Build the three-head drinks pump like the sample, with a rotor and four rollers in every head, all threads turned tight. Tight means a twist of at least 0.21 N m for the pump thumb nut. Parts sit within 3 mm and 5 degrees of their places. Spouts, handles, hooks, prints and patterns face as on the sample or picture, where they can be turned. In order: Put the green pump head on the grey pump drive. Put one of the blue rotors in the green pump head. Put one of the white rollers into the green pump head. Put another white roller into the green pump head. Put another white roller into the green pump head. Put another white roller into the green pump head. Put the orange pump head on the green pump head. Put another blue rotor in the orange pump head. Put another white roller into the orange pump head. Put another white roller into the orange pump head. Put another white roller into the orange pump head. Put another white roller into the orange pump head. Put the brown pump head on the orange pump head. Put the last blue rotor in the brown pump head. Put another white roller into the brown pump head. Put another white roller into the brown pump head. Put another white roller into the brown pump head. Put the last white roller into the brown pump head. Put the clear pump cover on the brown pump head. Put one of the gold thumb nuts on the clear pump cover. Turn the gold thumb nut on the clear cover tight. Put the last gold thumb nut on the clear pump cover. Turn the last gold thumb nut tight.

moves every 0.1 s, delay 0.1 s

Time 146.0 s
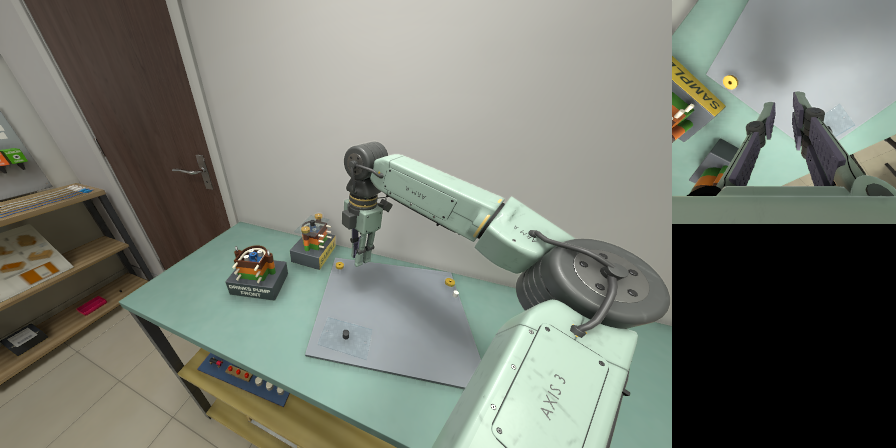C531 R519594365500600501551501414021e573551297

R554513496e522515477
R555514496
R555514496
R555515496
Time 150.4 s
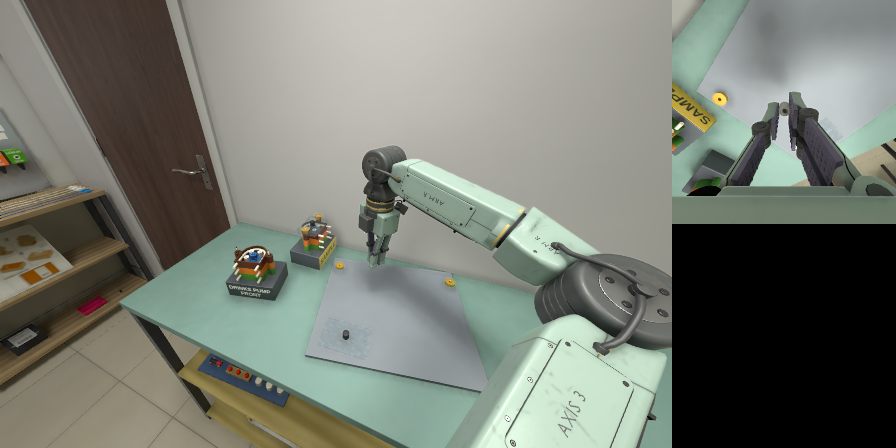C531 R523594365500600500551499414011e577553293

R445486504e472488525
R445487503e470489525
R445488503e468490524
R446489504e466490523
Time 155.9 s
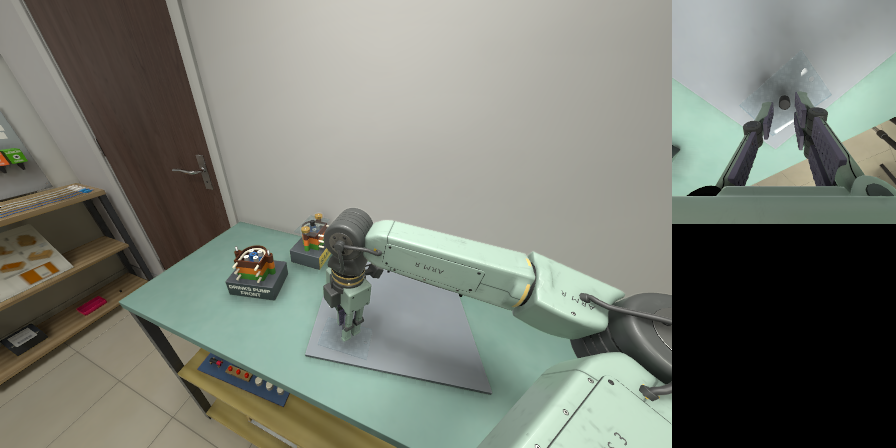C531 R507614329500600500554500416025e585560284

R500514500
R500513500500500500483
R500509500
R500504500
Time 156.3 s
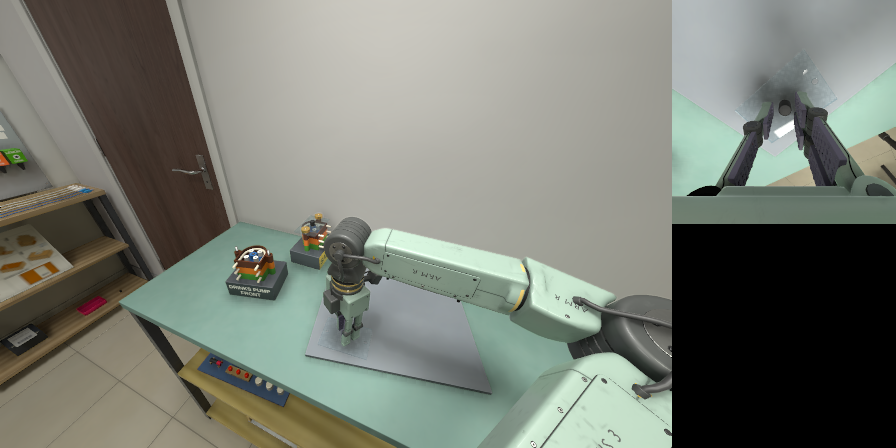C531 R507619329500600500553500415025e585562285

hold
hold
hold
hold
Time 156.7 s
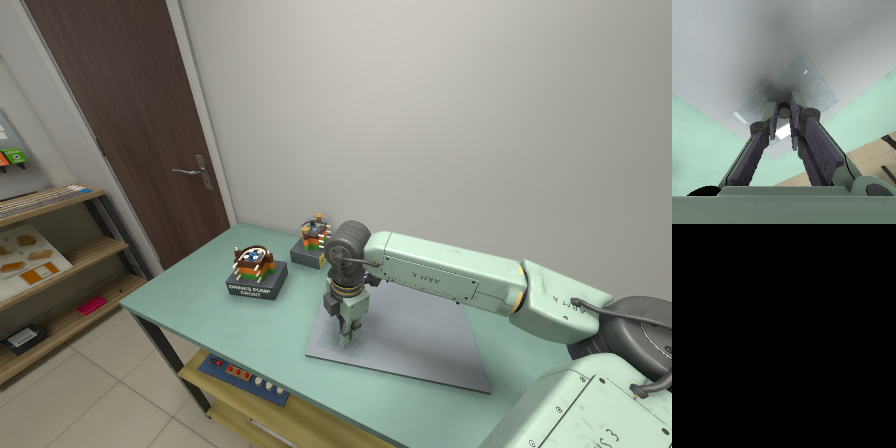C531 R507620329500600500553500415014e585562285

R498489501
R495477503
R485468510500499500500
R475465517500498500500
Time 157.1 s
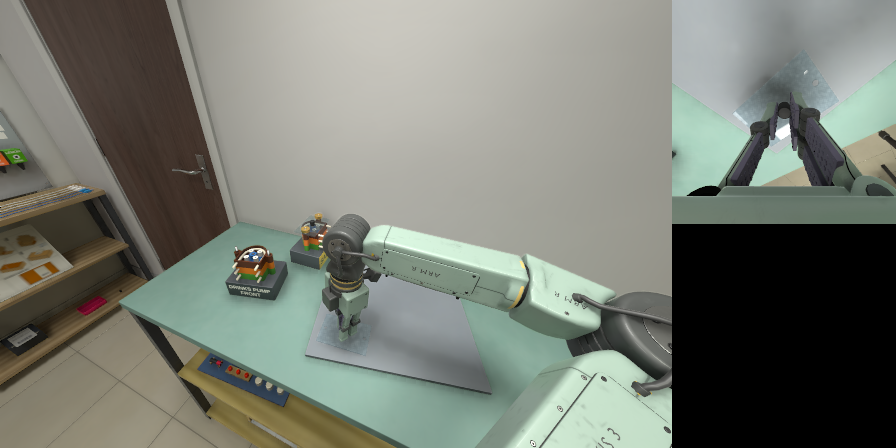C531 R506615330500600500553500415013e584560285

R468466523500497500500e472482532
R466470524500497500500e469485533
R464472525500498500500e466485532
R463473526501498500500
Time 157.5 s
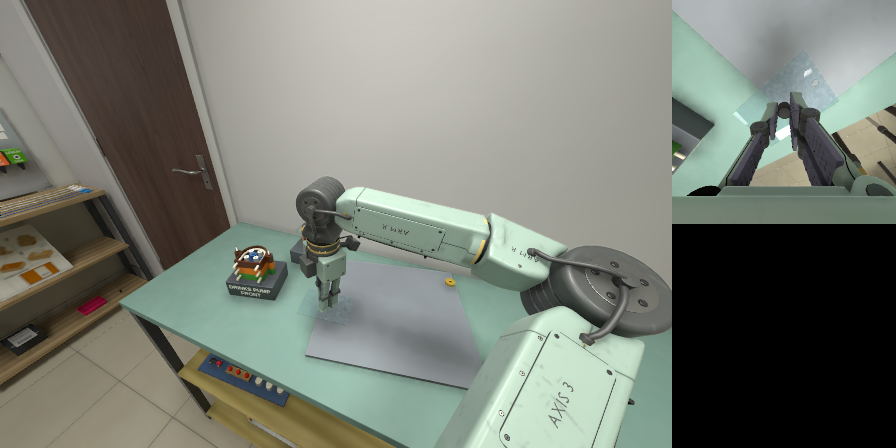C531 R493601338500600499557499418013e573552298

R462474527501497500500
R461475527
R460477527501498501500
R462479527501498501500
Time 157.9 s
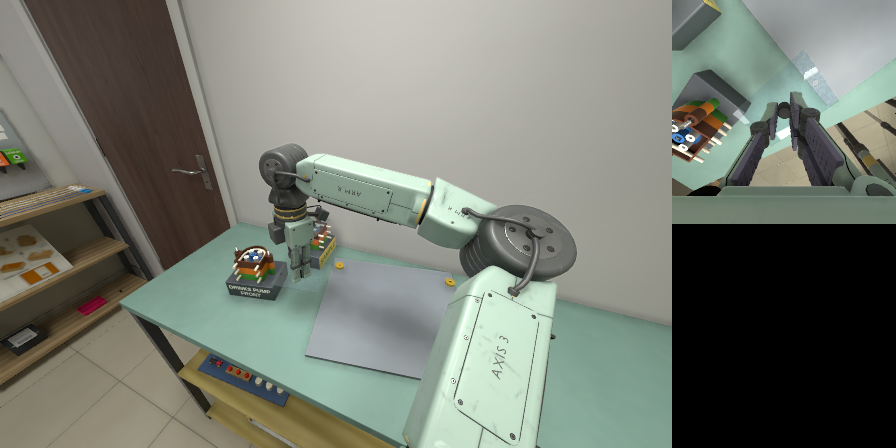C531 R477590350501600499559499419013e555545310

R461480528501497500500
R459483529501497500500
R458486530
R460492529501498500500e450504516
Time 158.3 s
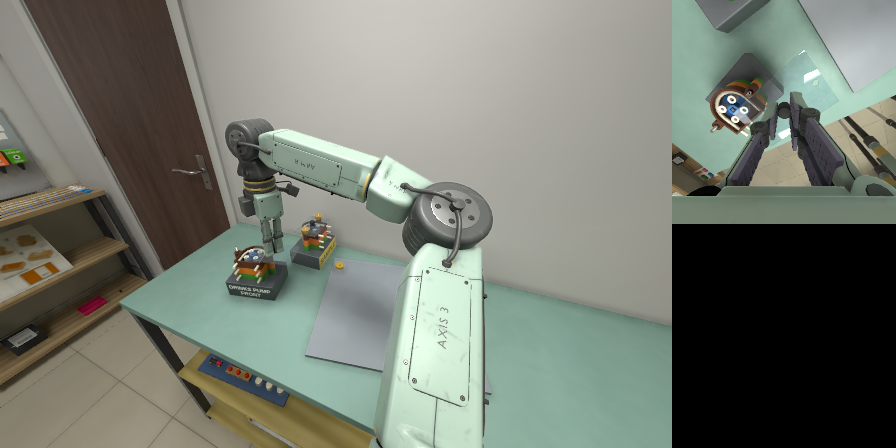C531 R459581362500600499562499422013e536541319

R467501524501498500500
R474510519501498500500
R486516511
R494519505
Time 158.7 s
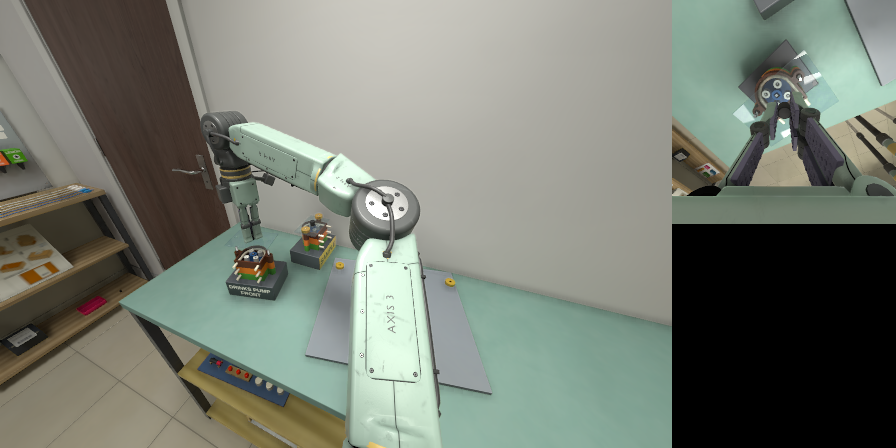C531 R445580372501600499564499424013e517544324

R499514502
hold
hold
hold
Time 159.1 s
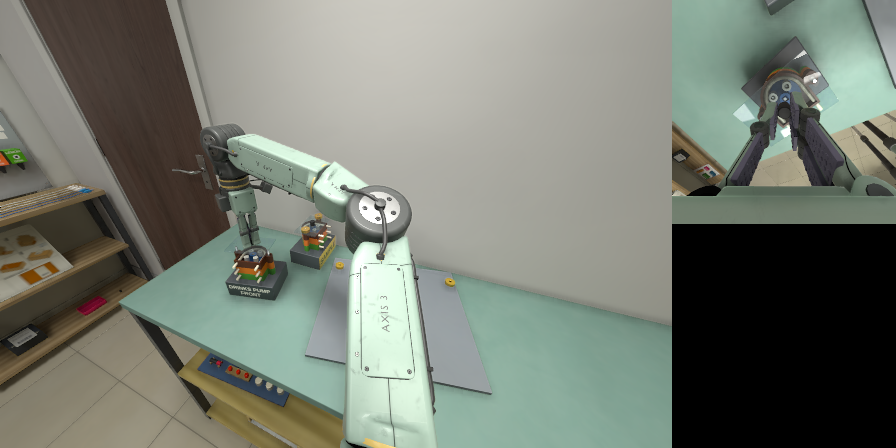C531 R443586373500600500565500424013e516546326

hold
R501503500
R501505500
R500507500
R500506500
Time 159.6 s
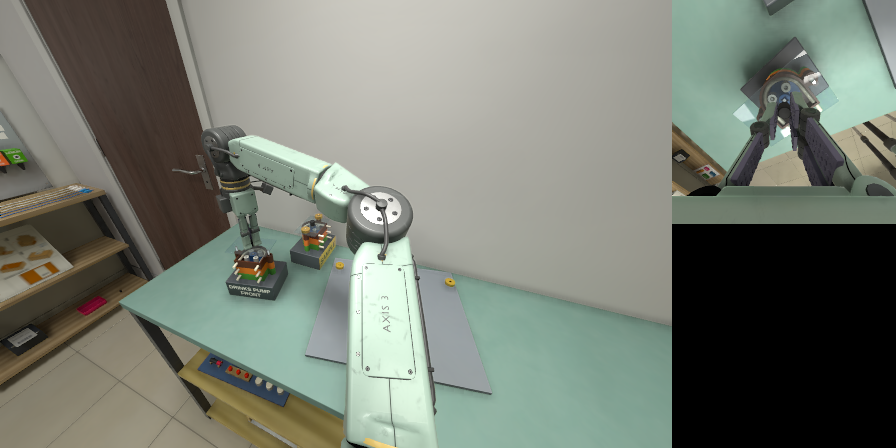C531 R443587373500600500565500424013e517546326

hold
R500501500
hold
hold
R500505500
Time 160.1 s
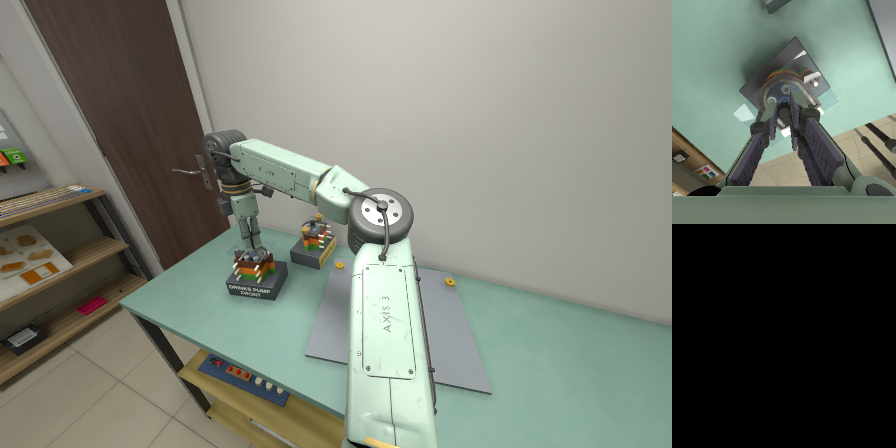C531 R443589373500600500565500424013e517547326

R500509500
R500509500
R500506500
hold
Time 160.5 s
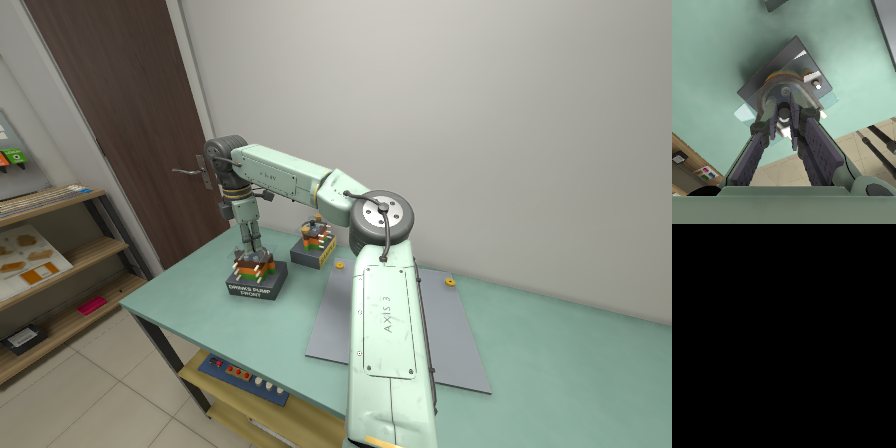C531 R443592373500600500565500424013e518548326

hold
hold
R499500500500500500510
R499500500500500500508
R500500500
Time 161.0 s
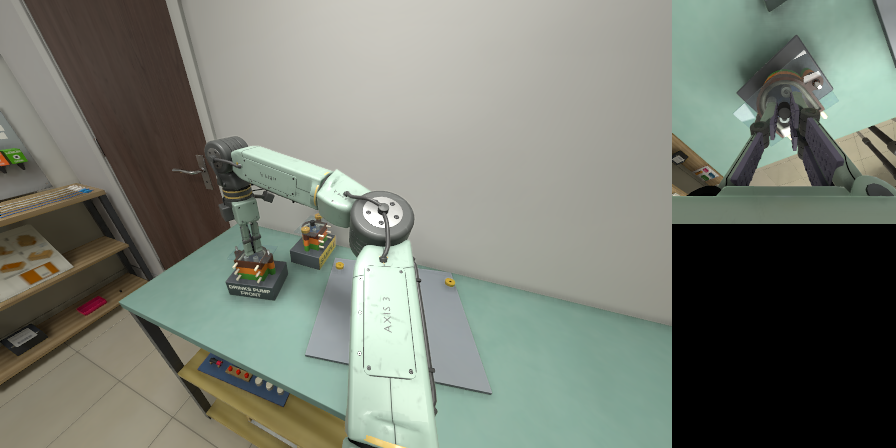C531 R443592373500600500565500424015e518549327

hold
R501494500500499500500
R502482500500498500500
R513479499500493500514
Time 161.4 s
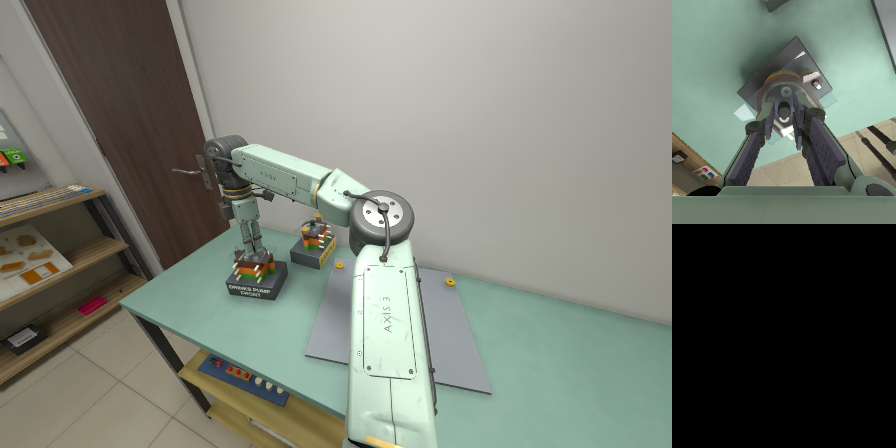C531 R443590373500600500565500424022e518548326

R531487499500484500500
R546497500500478500500
R553503499500475500500
R554505499499473500500
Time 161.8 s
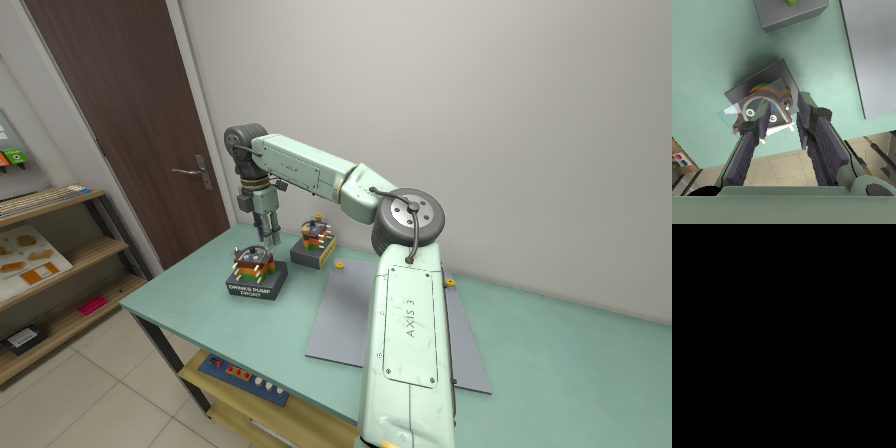C531 R458586373500600501582500443035e527546324

R555506499499473500500
R555507499500473500500
R554508499500473500500e539516486
R553508499499473499500e536517485
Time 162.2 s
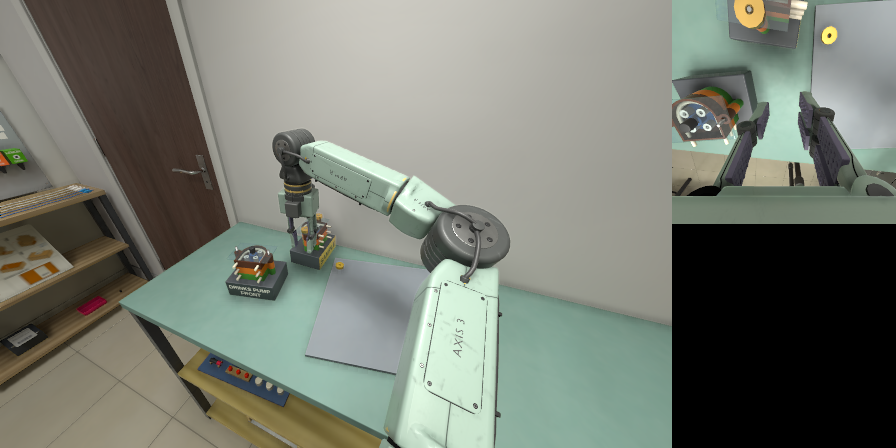C531 R481589373499600501598501480036e547551318

R555509499499473499500e535514482
R553509499500473499500e532502476
R553509499500473499500e530501475
R554509499500473500500e528506477
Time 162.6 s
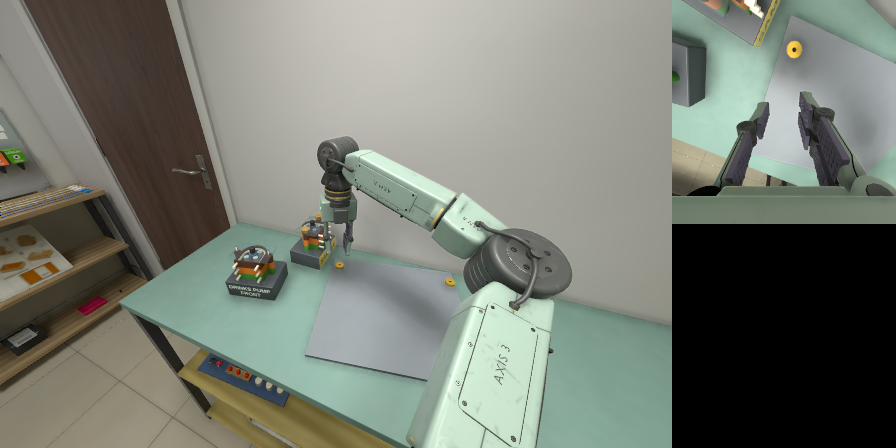C531 R505592372500600501598500520036e563556310

R555510500500472500500e526502474
R554511499500473499500e523502475
R552510499500473499500e520506478
R554512499499472500500e518501476
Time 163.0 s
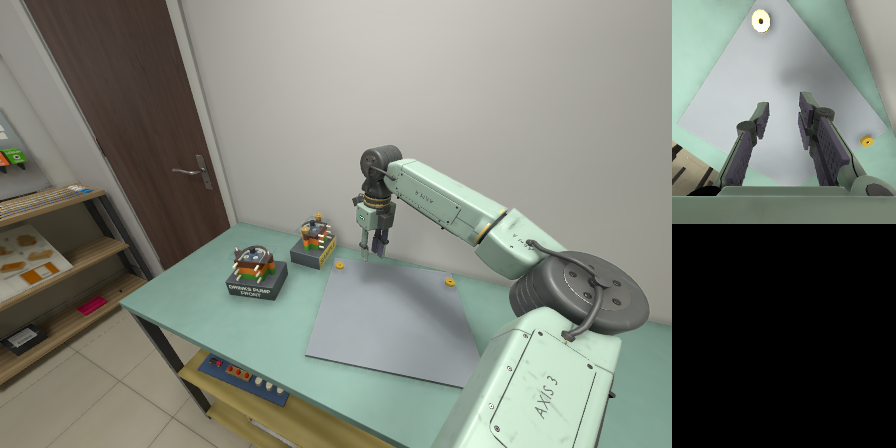C531 R528597372500600501582500557036e574557299

R554513499500473500500e516502479
R554511499500473499500
R554513499500472499500
R552514499500473500500
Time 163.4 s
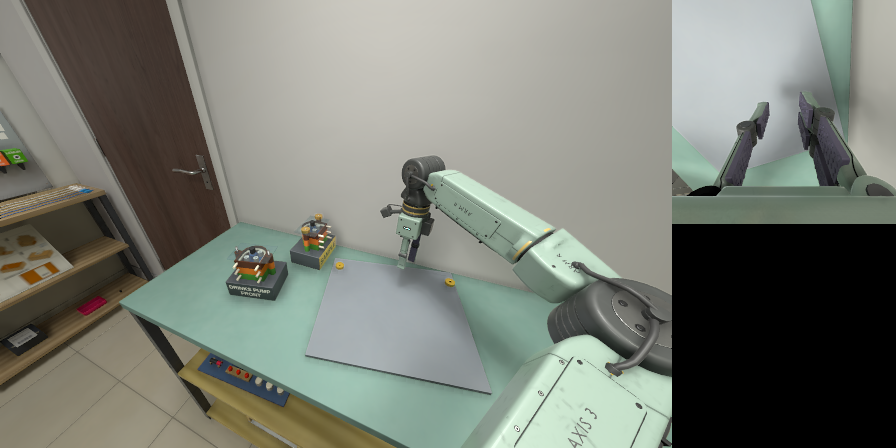C531 R552602371500600500553500585036e582560290

R553515499500473500500e510506484
R551516499500473499500e507500486
R551517499501473499500e507505489
R543519500501476500500e506510493
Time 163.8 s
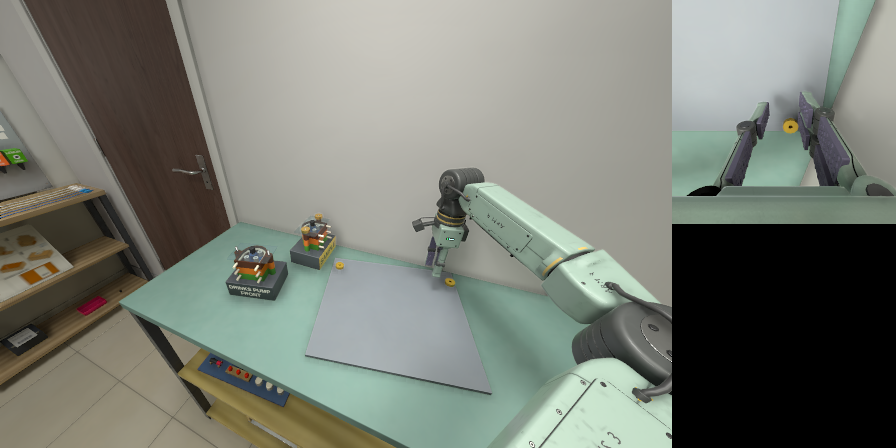C531 R574609371500600500515500599036e586563284

R532519500500481500500e504511496
R517513500500488499500
R507506500500494499500
R501501500
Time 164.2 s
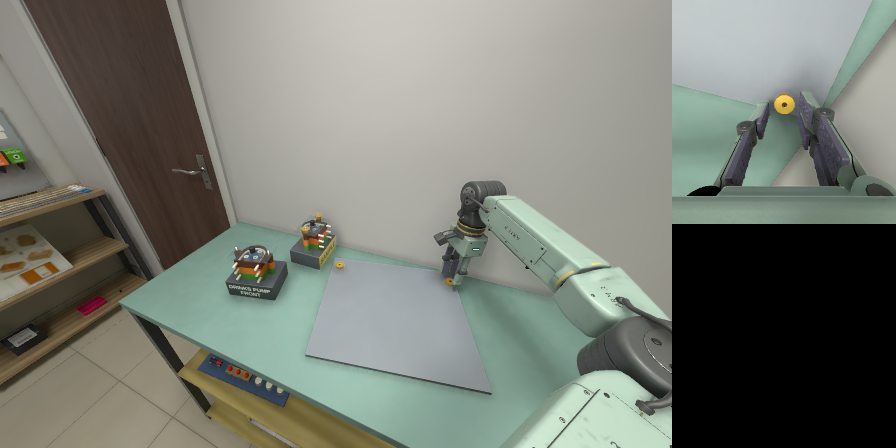C531 R586615371499600500491500600036e588567282

hold
hold
hold
R500505500500501500500
R500510501500502500500
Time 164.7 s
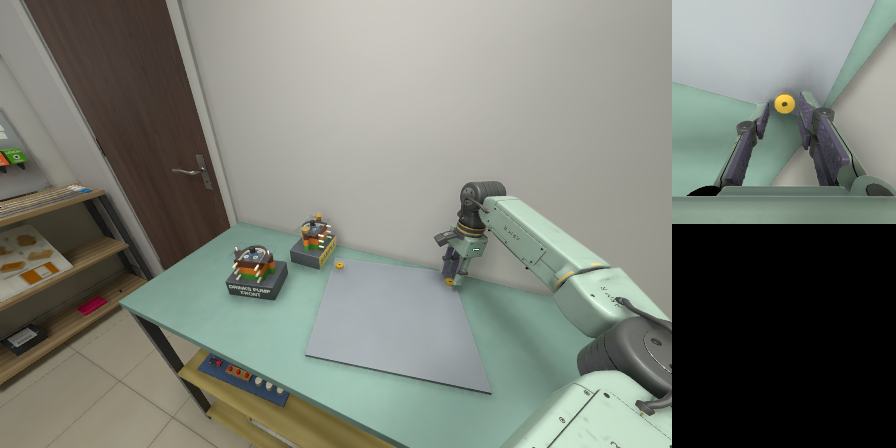C531 R586615371500600500490500600036e588567282

R500513501
R499511500500500500482
R500507499
hold
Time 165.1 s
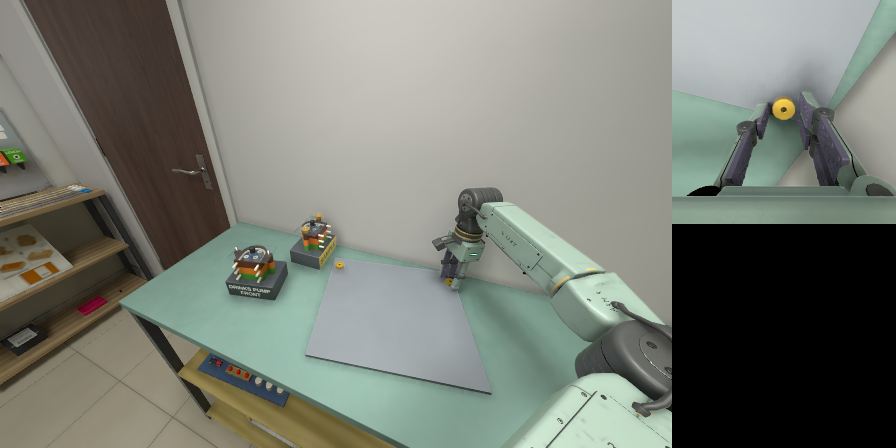C531 R586620371500600500492500600034e589569281

R500501500
hold
hold
R497491500500498500500
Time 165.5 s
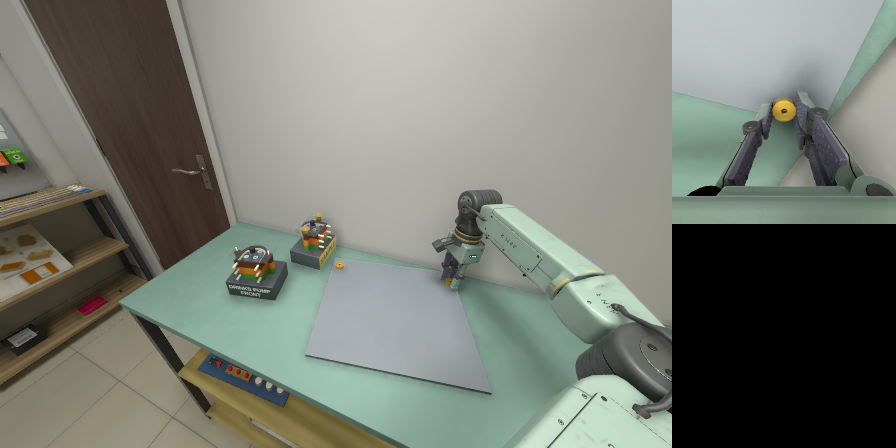C531 R586621371500600500492500600026e589570281

R490481501500495500500
R474476501500488500500
R458478501500481500500
R448480502500477500500
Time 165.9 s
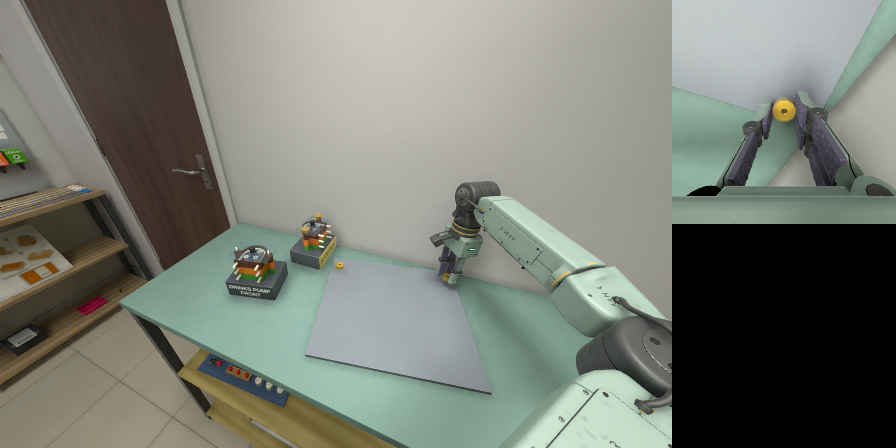C531 R581614371500600500483500599026e588567282

R448482501500478500500
R447483501500477500500
R447485501500477500500
R446486502499477501500
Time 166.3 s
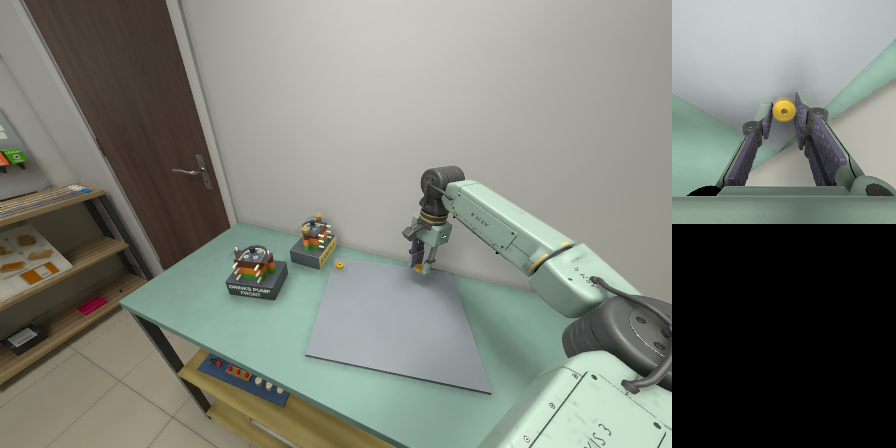C531 R559606372501600500451500587026e584562287

R446485502499477501500
R447486502500478500500
R447487501500478500500
R446487501500477500500
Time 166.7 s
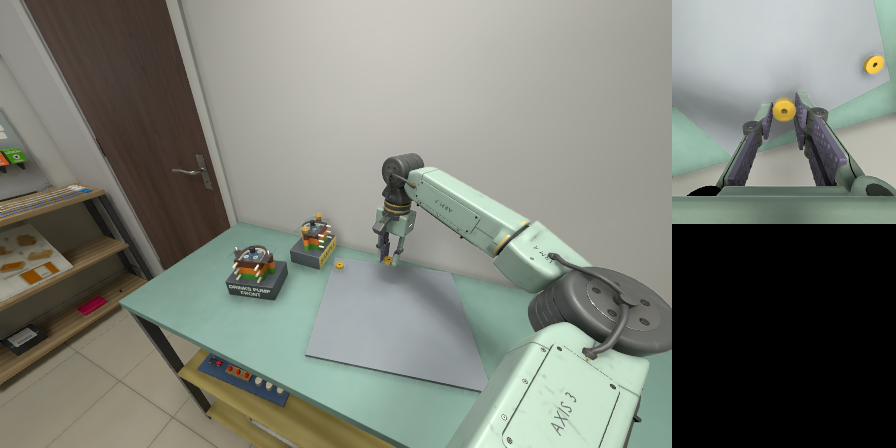C531 R535600372500600500425500566026e578559295

R447487502500477501500
R446487502500477501500
R446488502500478500500
R446488502500478500500
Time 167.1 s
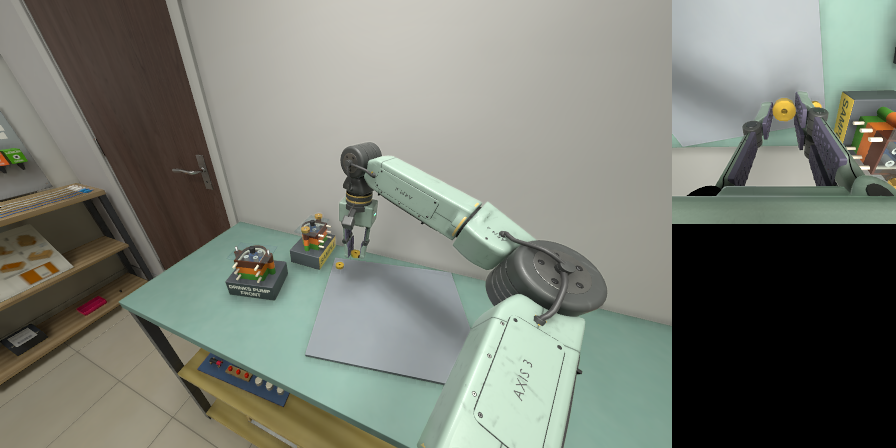C531 R512594373500600500407500536026e568557306

R446488501500477500500
R445488501500477501500
R446489502500477501500
R445490502500477500500
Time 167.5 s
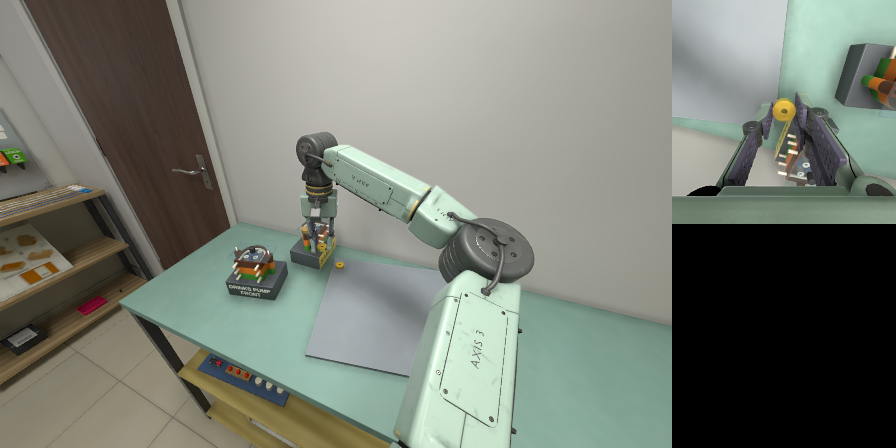C531 R489589373500600500400500503026e553554316

R445491502501477500500
R447491502501478501500
R447491501501478501500
R446492501501478500500
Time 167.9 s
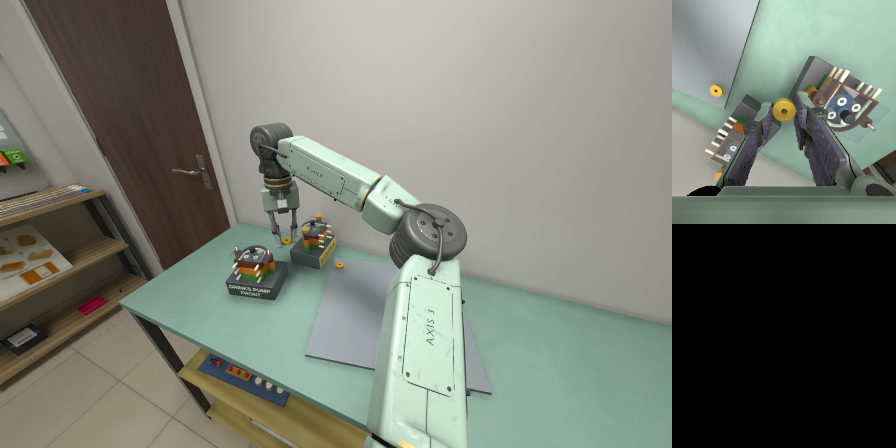C531 R465585374500600500405500468026e534553325

R444494501500477500500
R447497502500478500500
R451501502501479501500
R467508501501485501500
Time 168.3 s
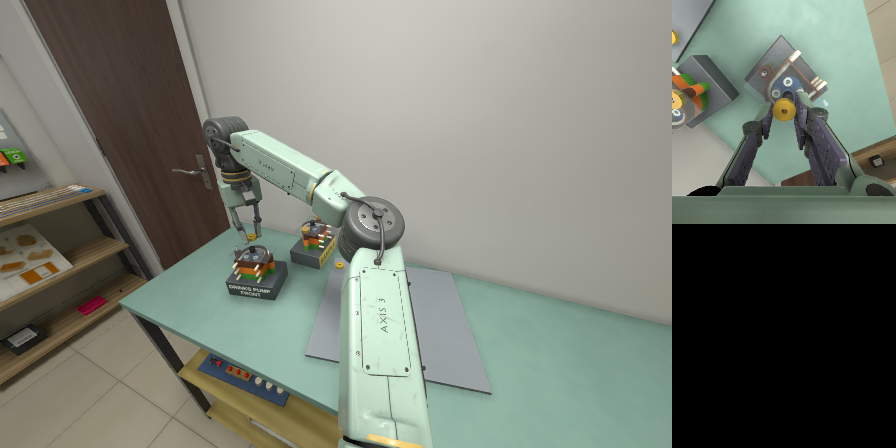C531 R441582375501600499421500439026e512552328

R483513501501492500500
R495510501
hold
hold
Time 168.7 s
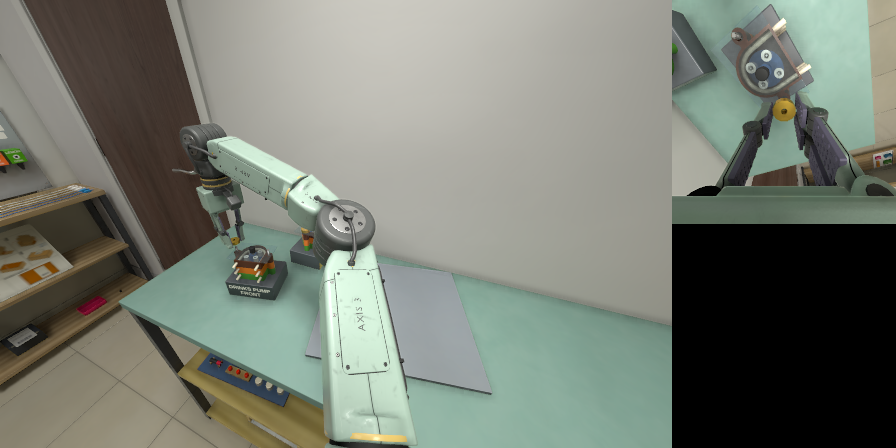C531 R431586375500600500431500428026e504554329

hold
R500502500500498500500
R500505500500496500500
R501506500500497500500
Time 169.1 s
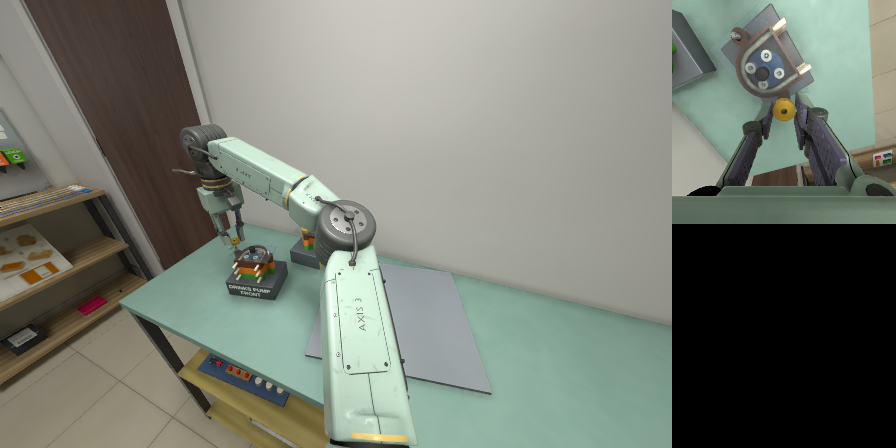C531 R432587375500600500432500427026e504554329

R501506500
R500504500
hold
hold
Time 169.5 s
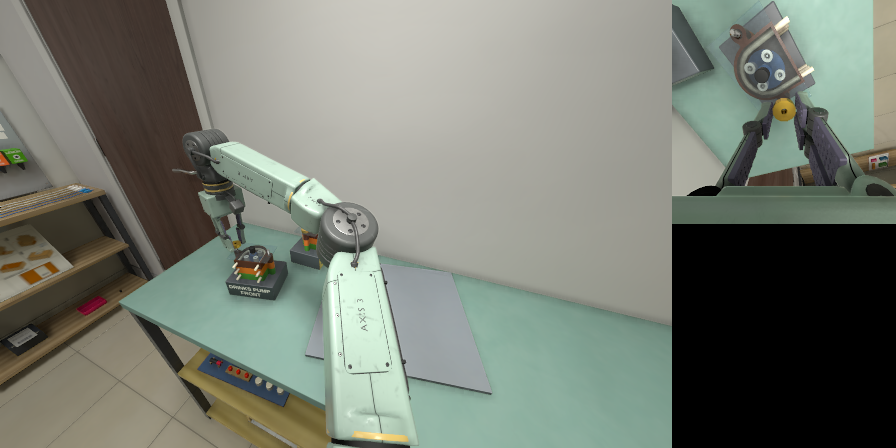C531 R432589375500600500434500425026e505555330

hold
R500502500
R500505500
R500505500
R500503500500503500500
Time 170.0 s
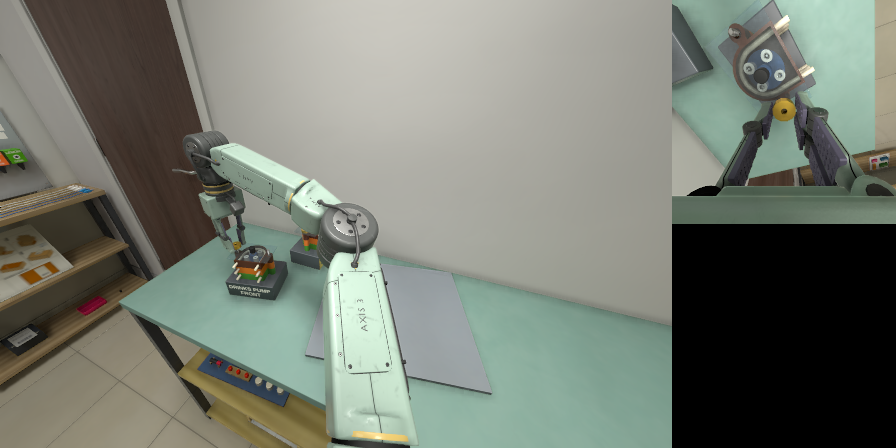C531 R432590375500600500434500425026e505556330

R500502500500523500500
R500502500500544500500
R500502500500554500500
R500502500500557500500
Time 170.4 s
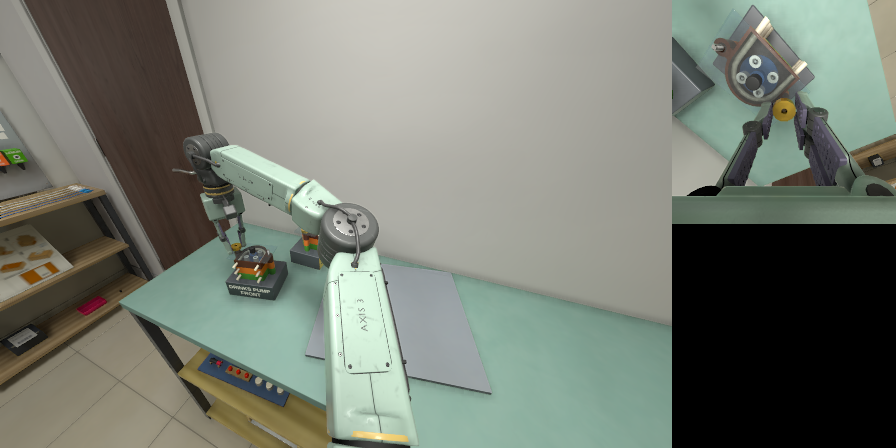C531 R432591375500600500413500450026e505555330

R500501500500557501500
R500501500500557501500
R500501500500557500500
R500501500500557500500
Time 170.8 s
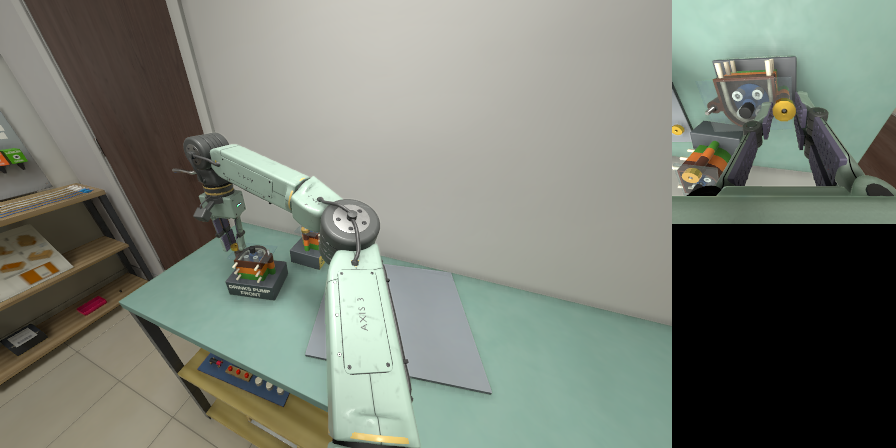C531 R432591375500600500405500531026e506553329

R500501500500557500500
R500501500500557500500
R500501500500557500500
R500501500500556501500
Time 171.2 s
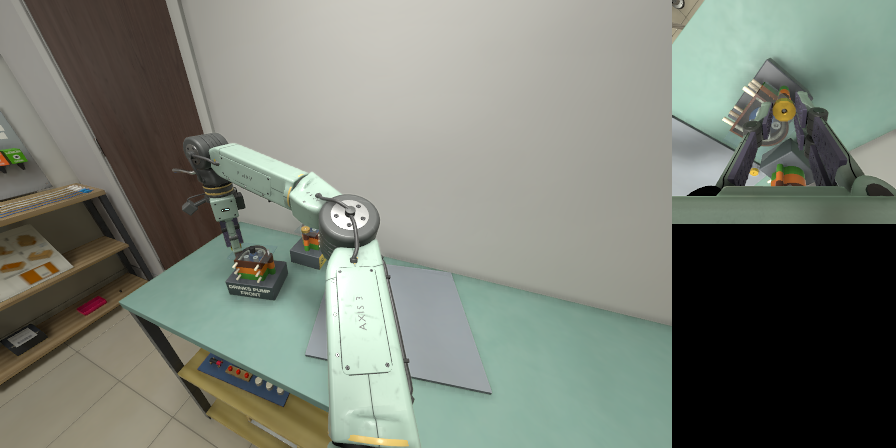C531 R432591375500600500460500592026e506550328

R500501500500557500500
R500501500500557500500
R500501500500556500500
R500501500500556500500
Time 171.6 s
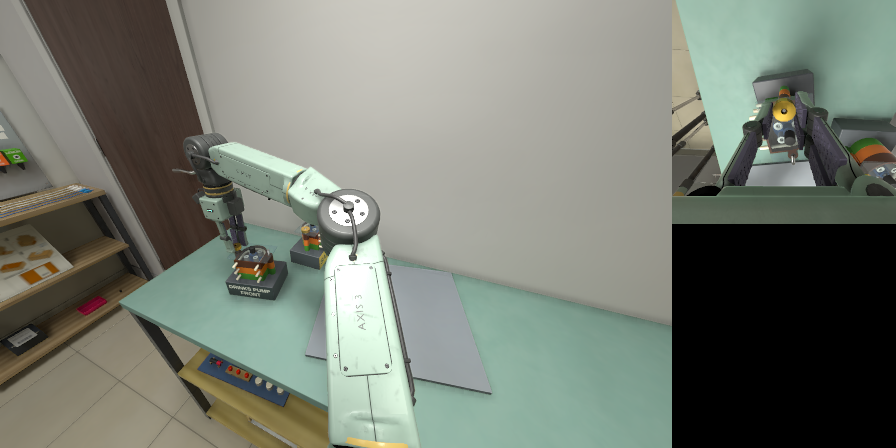C531 R432591375500600500541500591026e506548327

R500501500500557500500
R500501500500555500500e500497499
R500501500500556500500e500501501
R500501500500557500500
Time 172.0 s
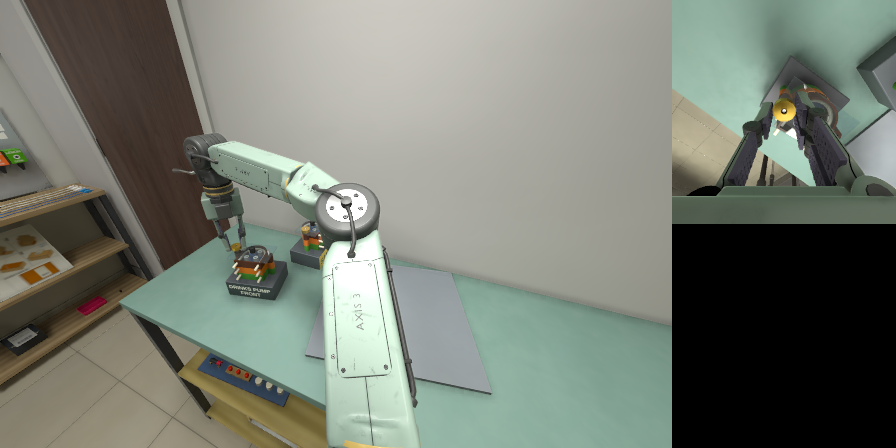C531 R432591375500600500595500531026e506545326

R500501500500556500500e500500500
R500501500500557500500e501503501
R500501500500555500500
R500501500500556500500e501501500
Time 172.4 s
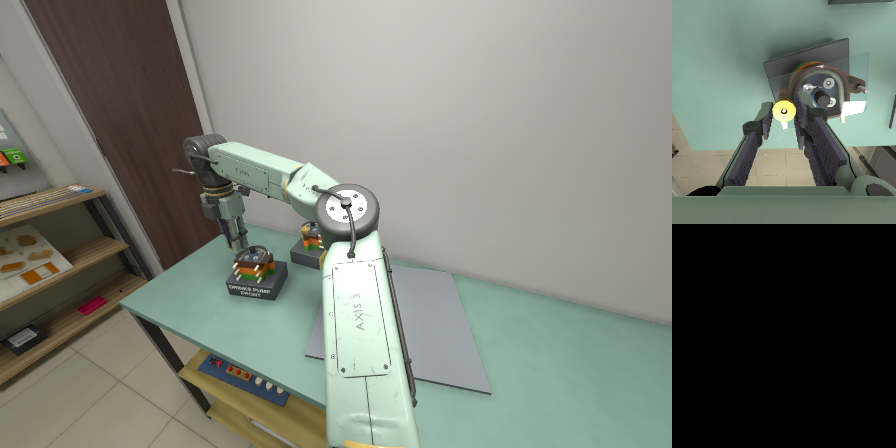C531 R432591375500600500586500450026e506545326

R500501500500556500500
R500501500500557501500e501498499
R500501500500557500500
R500501500500553500500
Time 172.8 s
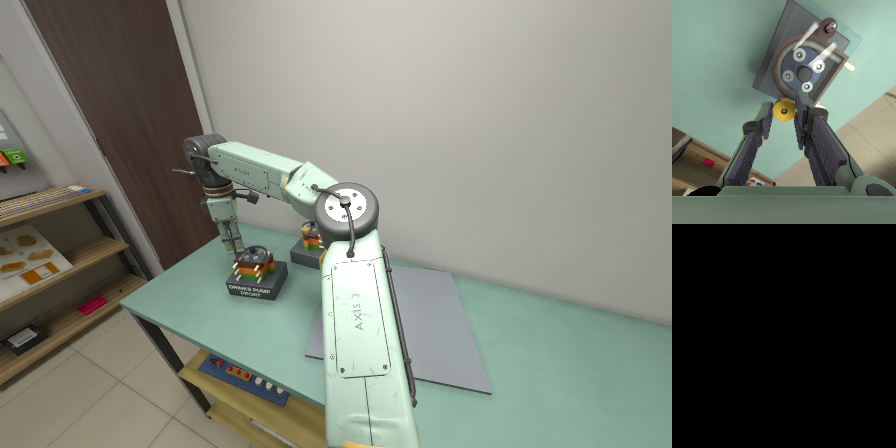C531 R432591375500600500522500402026e506545325

R500501500500533500500
R500501500500513500500
hold
hold
